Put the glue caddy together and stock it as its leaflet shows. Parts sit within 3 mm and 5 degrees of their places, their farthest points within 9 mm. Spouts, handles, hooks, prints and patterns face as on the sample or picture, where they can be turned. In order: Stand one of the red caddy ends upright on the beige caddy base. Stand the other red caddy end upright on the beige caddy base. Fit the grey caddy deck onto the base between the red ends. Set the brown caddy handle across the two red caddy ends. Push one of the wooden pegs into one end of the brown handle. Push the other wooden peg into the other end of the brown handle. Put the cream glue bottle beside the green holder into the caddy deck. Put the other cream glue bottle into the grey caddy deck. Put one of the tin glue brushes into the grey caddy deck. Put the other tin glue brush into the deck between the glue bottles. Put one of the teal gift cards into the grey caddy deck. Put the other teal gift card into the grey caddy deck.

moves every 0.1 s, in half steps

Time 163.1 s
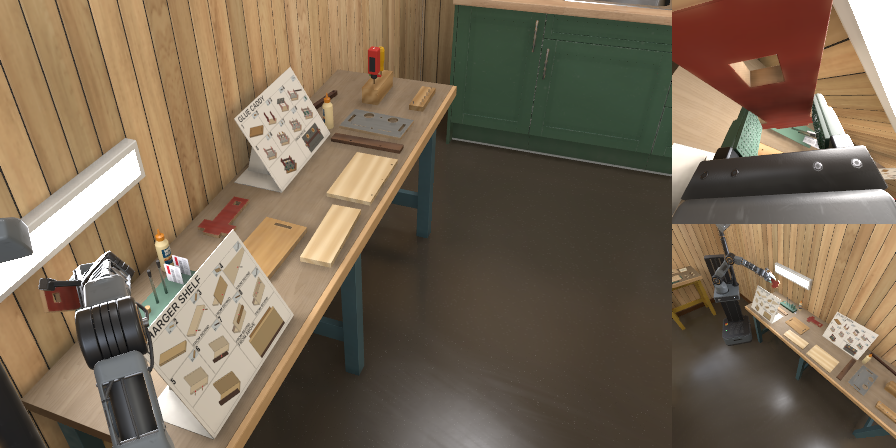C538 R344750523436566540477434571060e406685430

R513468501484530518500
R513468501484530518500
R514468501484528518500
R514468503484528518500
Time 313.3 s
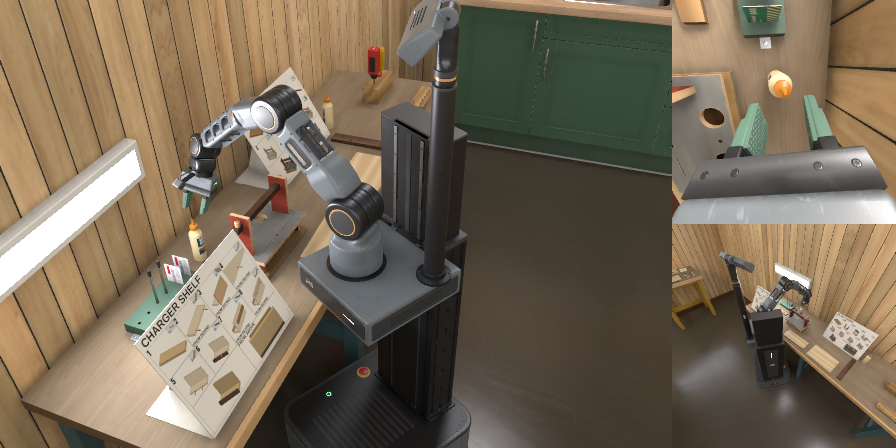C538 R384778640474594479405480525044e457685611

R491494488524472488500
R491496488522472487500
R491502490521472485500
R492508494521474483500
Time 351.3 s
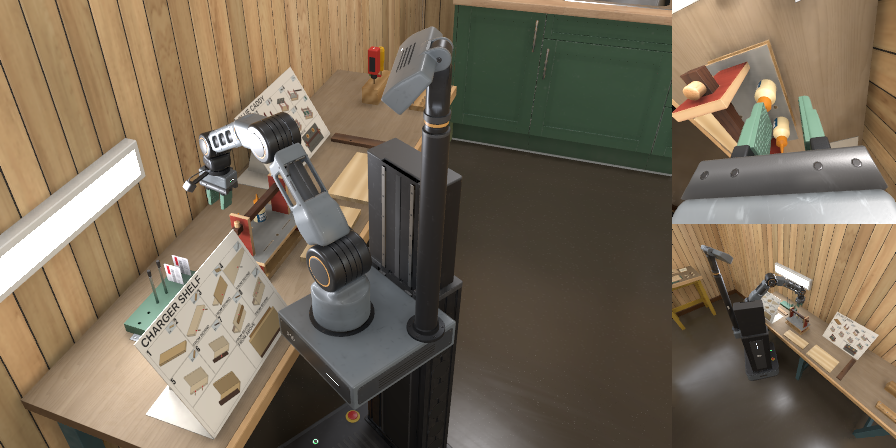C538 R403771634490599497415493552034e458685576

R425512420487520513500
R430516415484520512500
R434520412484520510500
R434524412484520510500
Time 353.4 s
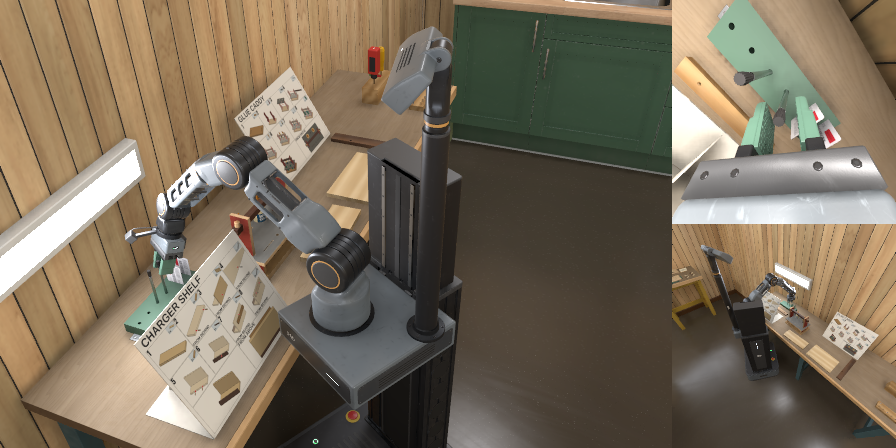C538 R367796592470593479440499580028e438696568

R497512497
hold
hold
R500498500500500500472
hold
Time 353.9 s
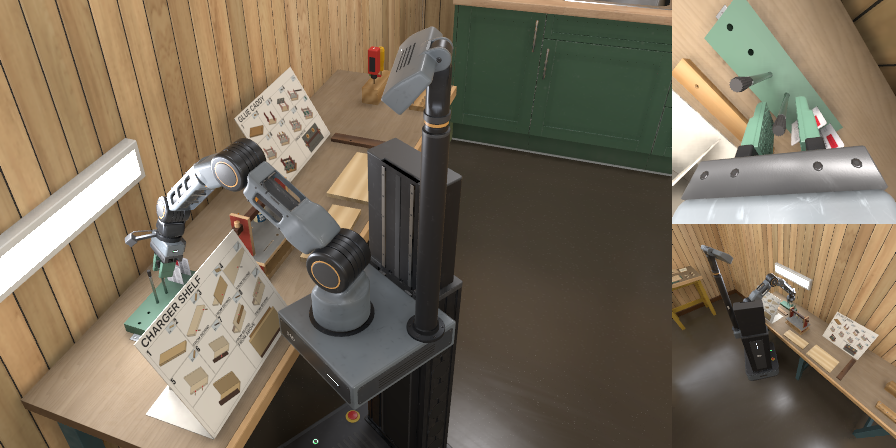C538 R366797592470593479440499580028e438697568

hold
hold
hold
hold
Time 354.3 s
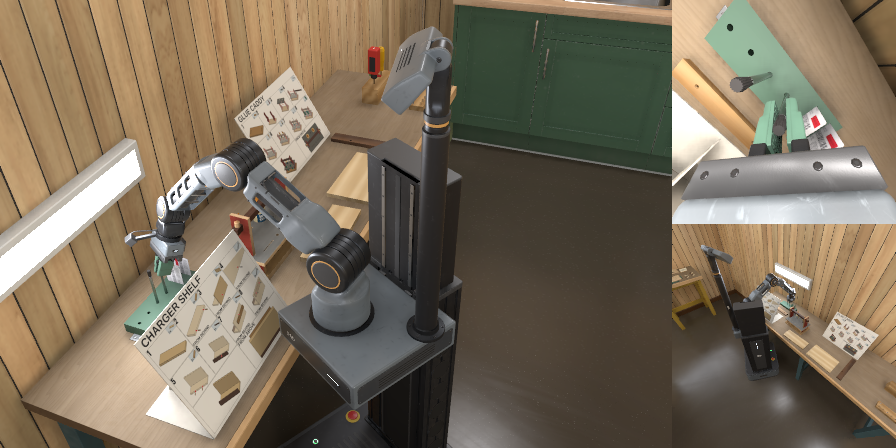C538 R366797592470593479440499580010e438697568

hold
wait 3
R500484500
R500468500
R500458500
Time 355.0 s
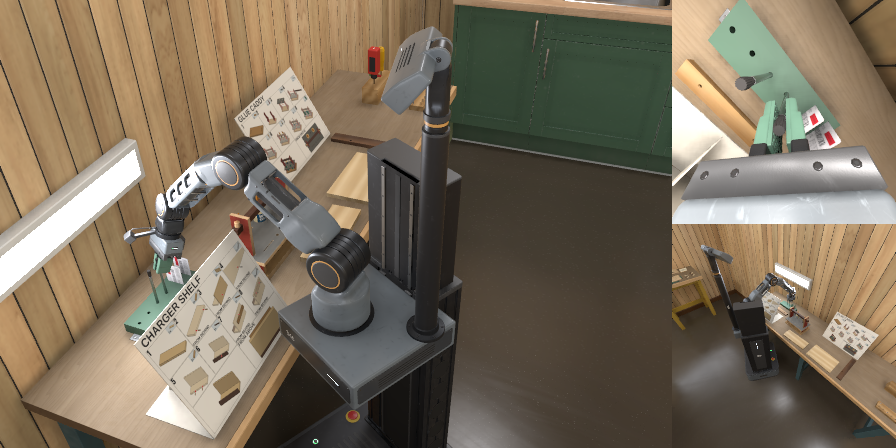C538 R366794592470593479440499580009e439695568

R500458500
R500452502500504502500
R505444505500510502500
R517428511501518504500
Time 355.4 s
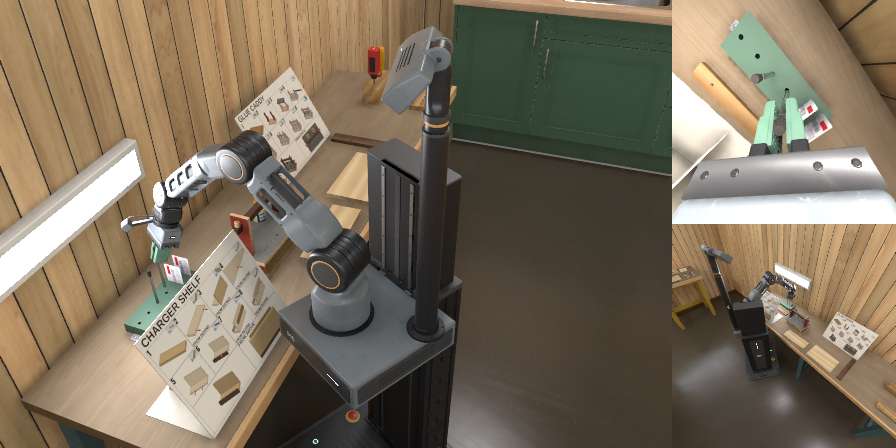C538 R367784592468593480443498582009e443689565

R529416520501522504500
R544412533503524503500
R555420543507524503500
R563430554509524502500
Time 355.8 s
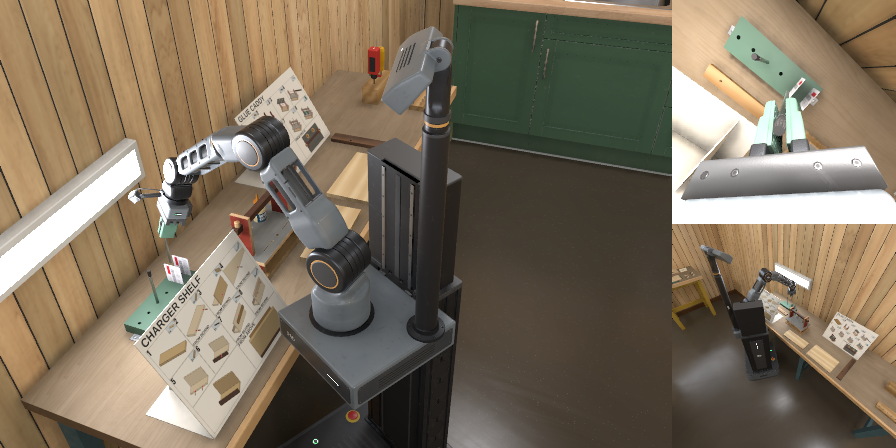C538 R375766599463592488458494590009e455679562

R569438561511524502500
R572444566512522499500
R574448566514522499500
R578452565514522499500
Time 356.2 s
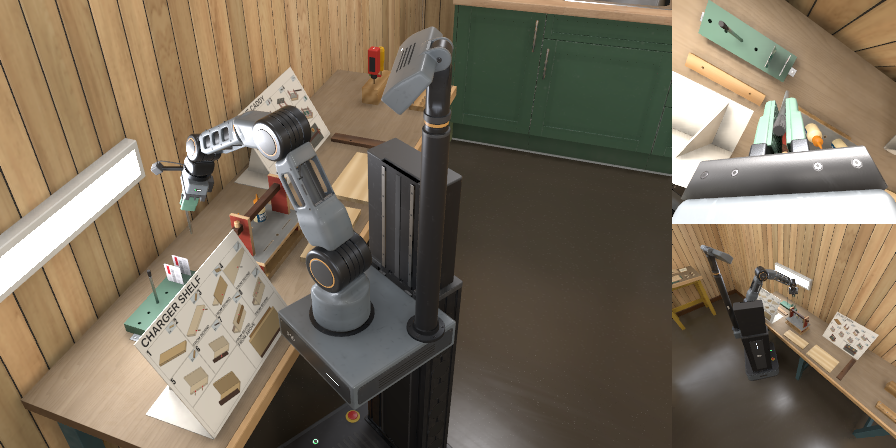C538 R390753612461592502473486595009e467672558

R583456562512522499500
R587462559510522498500
R592468554509524496500
R598476544505524493500
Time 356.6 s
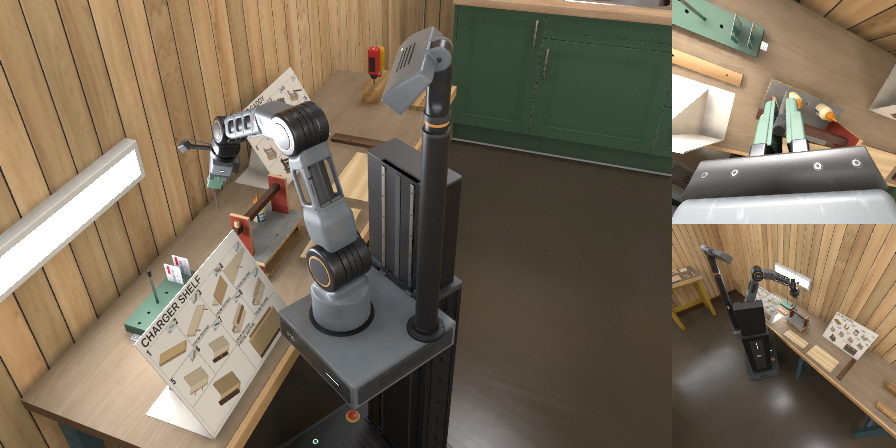C538 R409745625463592516489479597009e476668555

R604486534498526492500
R608502525492528493500
R605518522489528494500
R590544519487528497500
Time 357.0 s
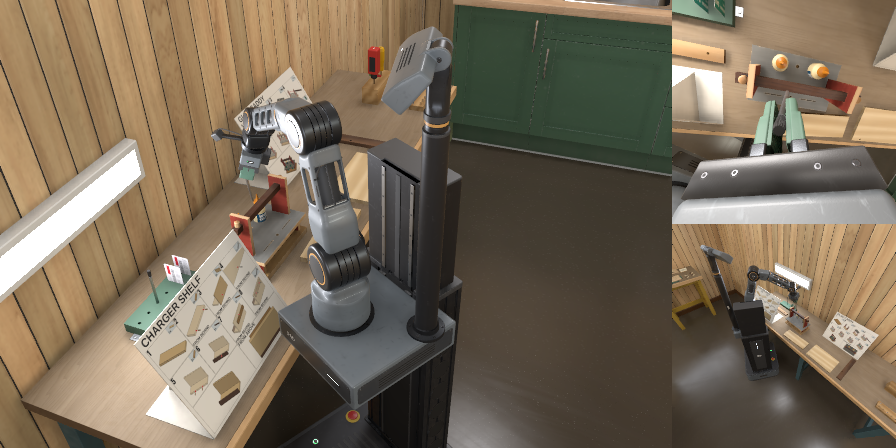C538 R431744631470594519508483598009e483666552

R570570521485530499500
R546590525487530505500
R528598527490528508500
R513592522492524512500
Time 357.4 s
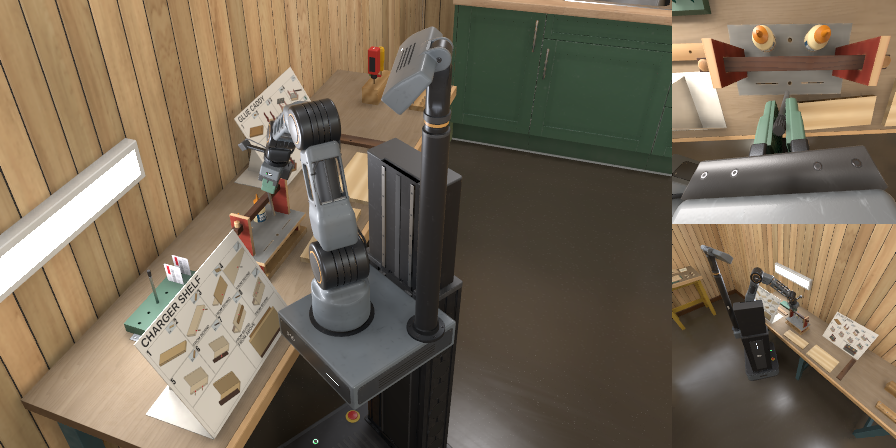C538 R442762636471594516529493595009e482669561

R503578516494522511500
R500556510496518509500
R499538504497512507500
R498518500
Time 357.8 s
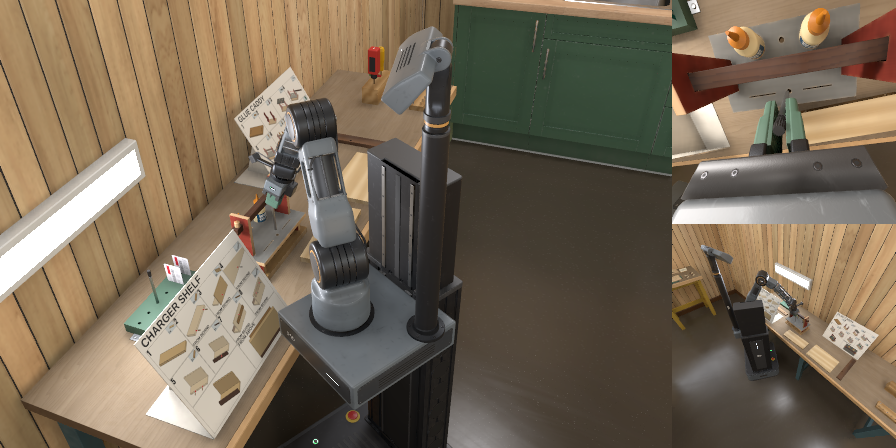C538 R443775639466593516541499591009e480673570

hold
hold
hold
R504512499
R508522500500502500500
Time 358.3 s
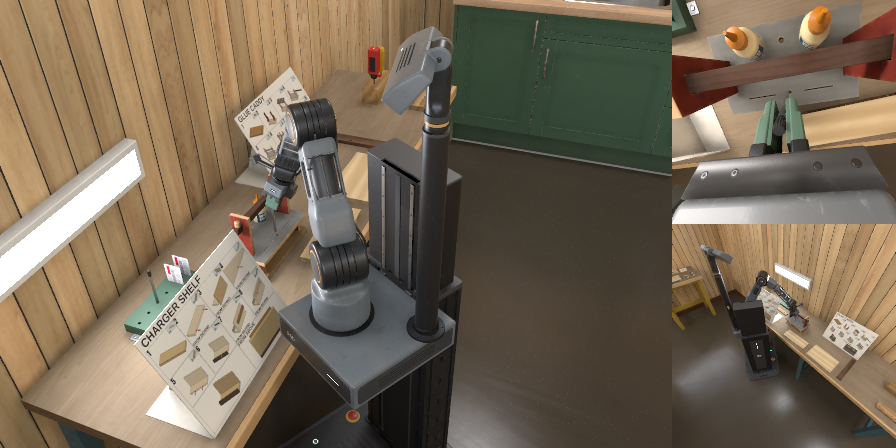C538 R443776639466593517542499591009e480673570

R506524501
R502518502
R500516500
R500514500
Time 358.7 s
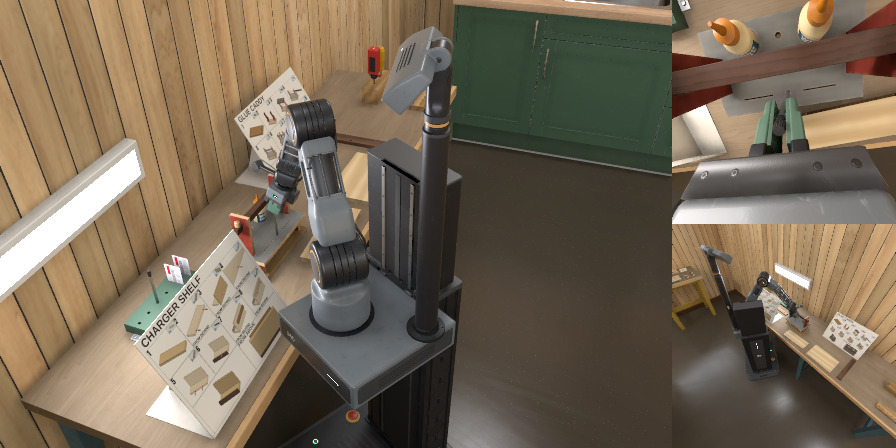C538 R443781639466593517542499591009e480675573

R500508500
hold
R500500500
hold
R500502500
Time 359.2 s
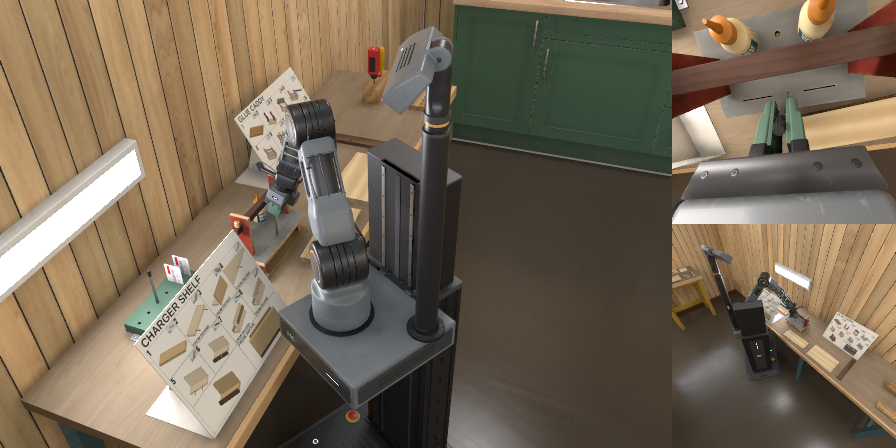C538 R443782639466593517542499591009e479675574

R500514500
R500526500
R500536500500500502500
R500538500
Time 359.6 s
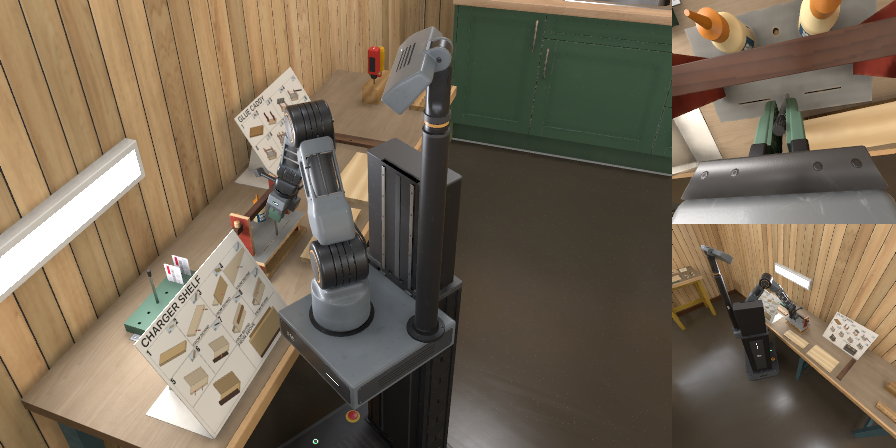C538 R443788639466592517542499591009e479677577

R500536500
R500528500
R500520500
R500514500
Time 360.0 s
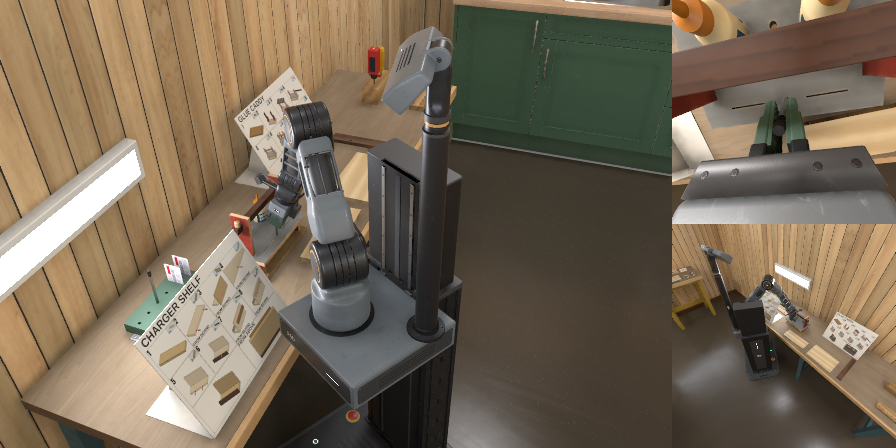C538 R443793639465592517542499591009e477680580

R500508500
hold
hold
R500504500500500500510
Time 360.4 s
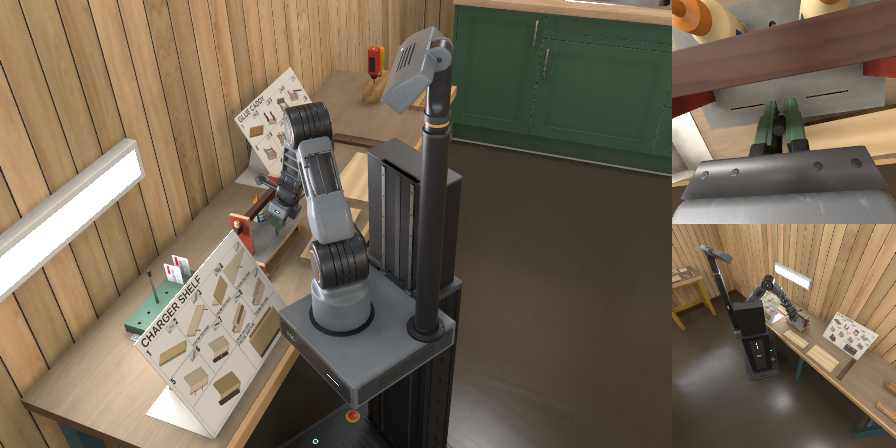C538 R443794639465592517542499591009e477680581

R500504500500500500509
hold
hold
R502492498
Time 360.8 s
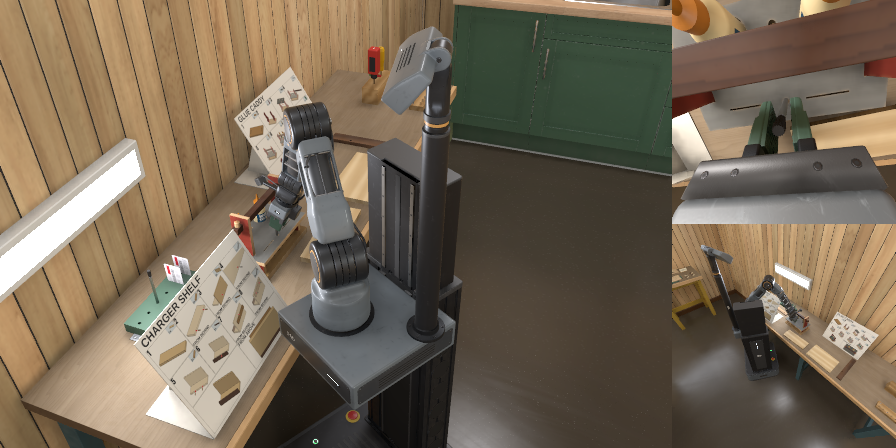C538 R443794639465592517542499591018e477681581

R507478496
R513466493
R517460492
R515462493
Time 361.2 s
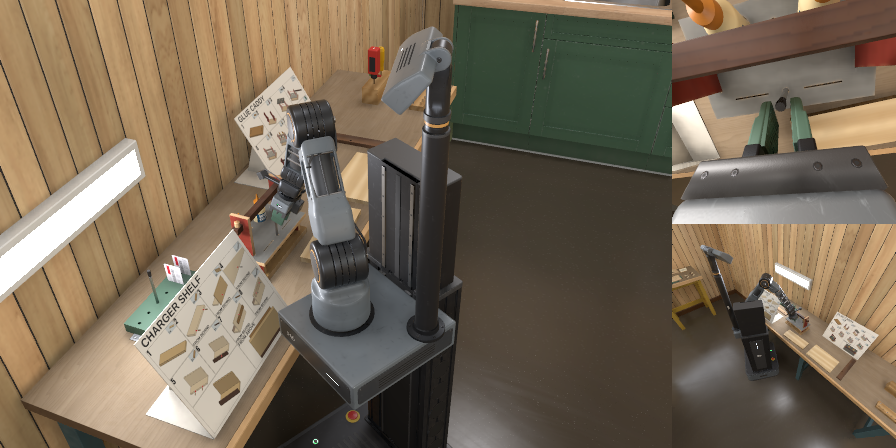C538 R446787638465592518542499591018e480677577

R511470495
R505482497
hold
R500498500
hold
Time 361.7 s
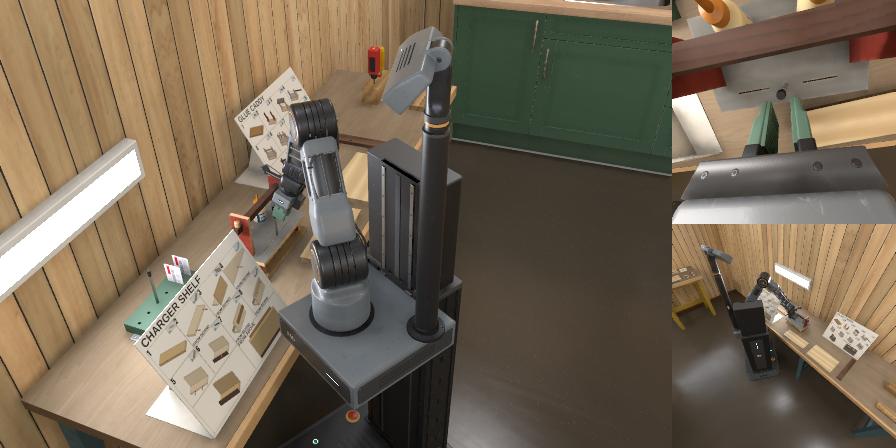C538 R447784637465592517542499591018e481675574

hold
R497482495502494498510
R493464487503488497500
R480444476505482495500
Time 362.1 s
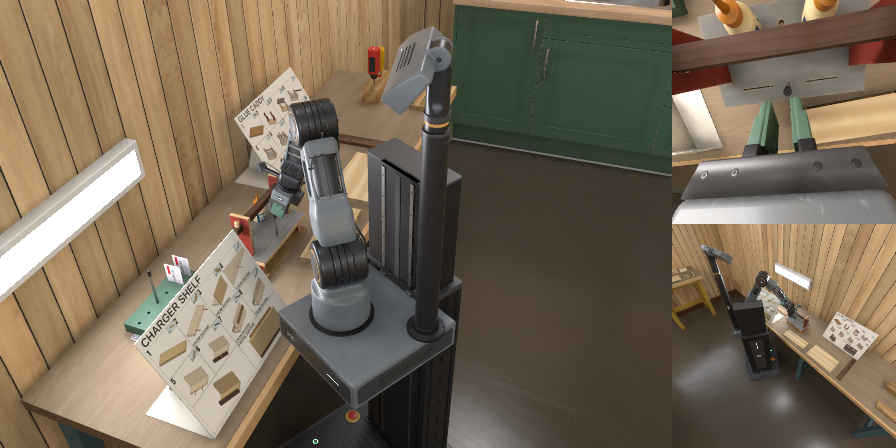C538 R446779635466592517537497593018e481673571

R468434466505476493500
R450432458504470491500
R439440454504466489500
R430450450504466489500
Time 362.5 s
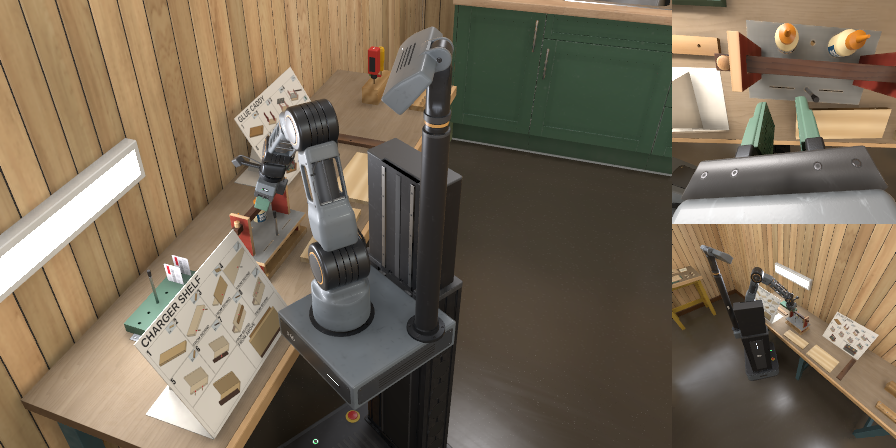C538 R435765626469594513515491598028e481668559

R423462449502468489500
R419476448502468491500
R415488447502470491500
R415500447502472491500
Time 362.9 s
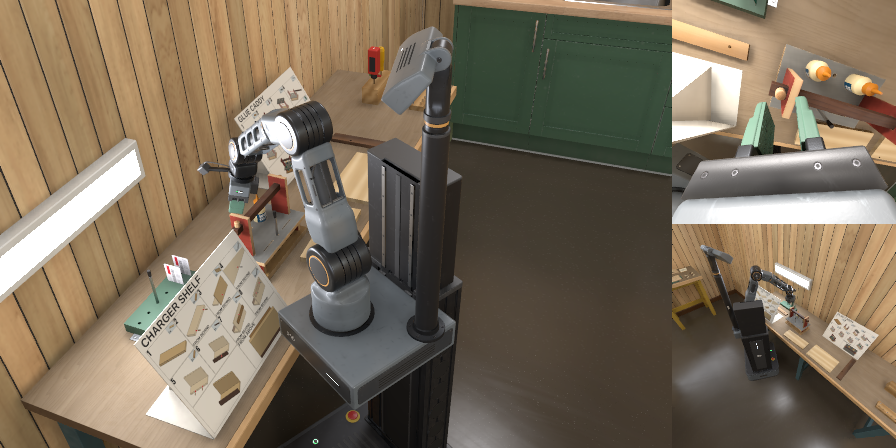C538 R418760615474596509493489599028e477667554

R415508447502472491500
R415512447502472491500
R415514447503472493500
R415518449503474493500
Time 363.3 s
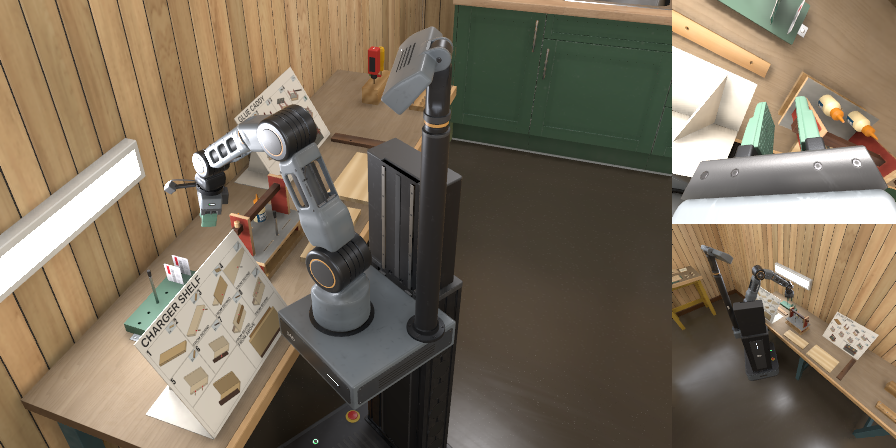C538 R400763604478597506472488595028e468670555

R417522449503474493500
R417524449503474493500
R417524449505474493500
R417528451505476493500
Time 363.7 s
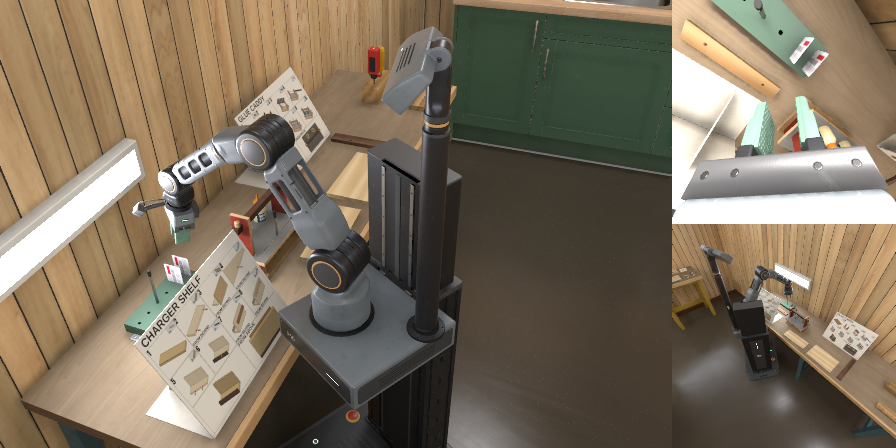C538 R382768592483598505454487588028e456675555

R419532450502478491500
R422538454500480490500
R427542459499482488500
R440548470497488488500
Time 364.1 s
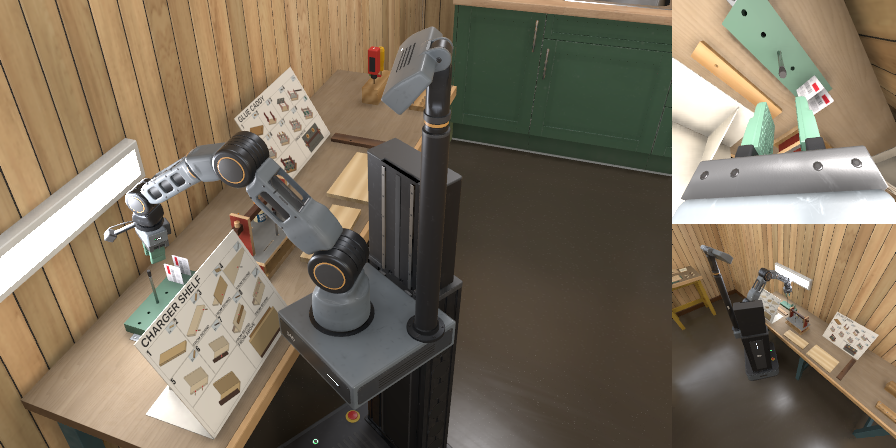C538 R366777583491600504441492581028e442685554

R457550481495494487500
R477542491495498489500
R491532496496500493500
R498518500497502497500
